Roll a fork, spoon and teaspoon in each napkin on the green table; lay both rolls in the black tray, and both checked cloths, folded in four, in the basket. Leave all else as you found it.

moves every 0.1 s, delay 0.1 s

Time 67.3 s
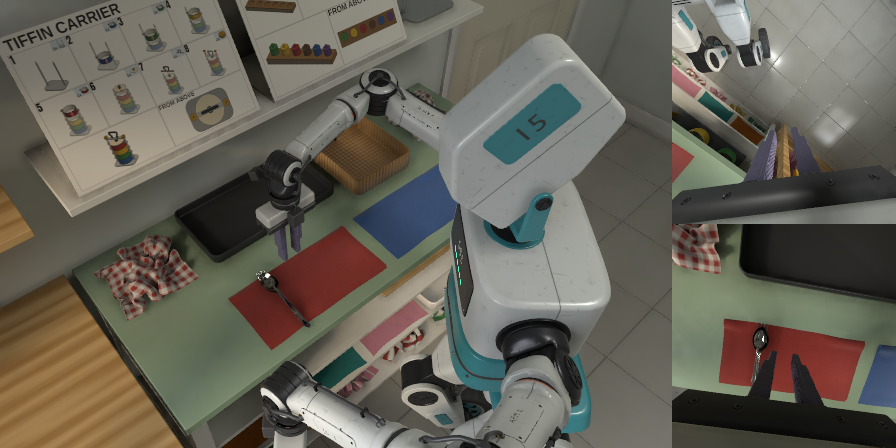C548 R478767469500600500574500567027e528692525 L488759345500600500499500400028e544665303

L501494491500496501500e509496497
L502493489500495501500e510495497
L502491487501494501500e512496495
L502490486501494501500e514497493
L503489485501493502500e516497493
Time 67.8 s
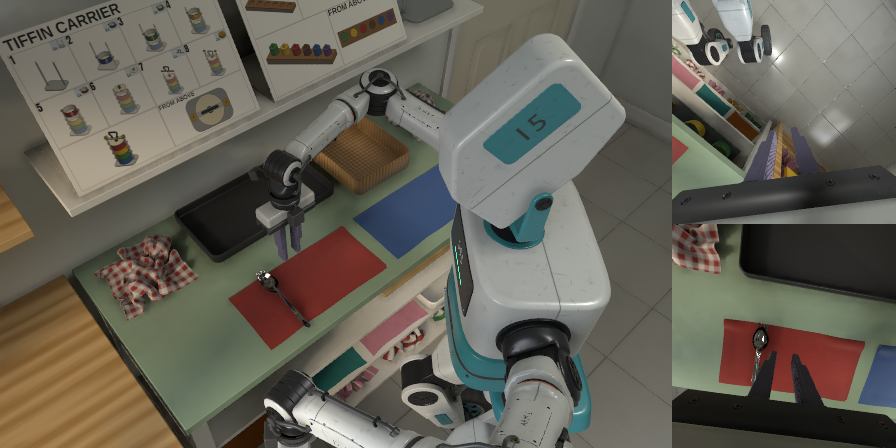C548 R478767469500600500574500567027e528692525 L488756340498600501508501400028e549663300

L504489484501492502500e518498492
L505489484502492501500e519498492
L506489484503492501500e520500491
L507489484503491502500e522501490
L508489485504490502500e523503490
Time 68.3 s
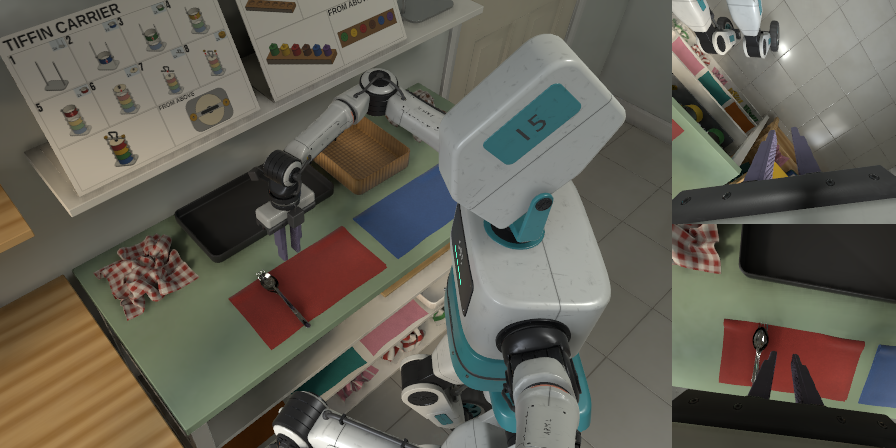C548 R478767469500600500574500567027e528692525 L491750331494600504522505403028e559663295

L509489486505491501500e523504490
L510490488506491501500e523506490
L510492490506491501500e523509490
L510493493507491501500e522512490
L510494496508491501500e522513490
